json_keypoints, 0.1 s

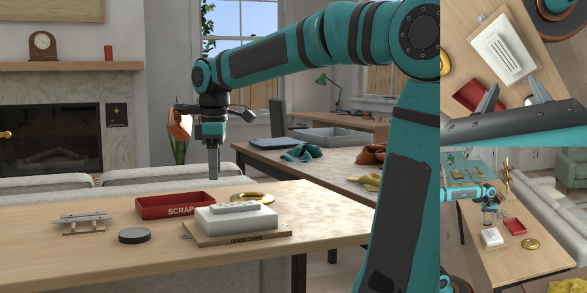R 491 97 152, 1 0 -100, -90 45 0, 62. Camera -488 480 374, 92 -37 -15, -38 -93 -2
{"arm": {"points": [490.3, 96.8, 272.4, 527.5, 78.7, 152.6, 454.4, 115.0, 152.2]}}

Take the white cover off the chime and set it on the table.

{"arm": {"points": [484.6, 65.2, 266.4, 524.6, 55.4, 146.6, 445.5, 75.4, 146.3]}}
